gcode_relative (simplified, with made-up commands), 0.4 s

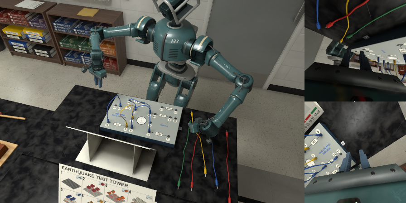R 500 -247 991, 15 -1 -99, -8 -100 0, 26. L 355 363 903, -43 -57 -70, 80 -60 0, 26. Base. Camera 1106 581 1883, -56 -38 -73, -58 81 2

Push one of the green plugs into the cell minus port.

T2 G91 G1 X-16.7 Y-3.3 Z-40.9 A-4.1 B3.0 C-15.0 S25.6
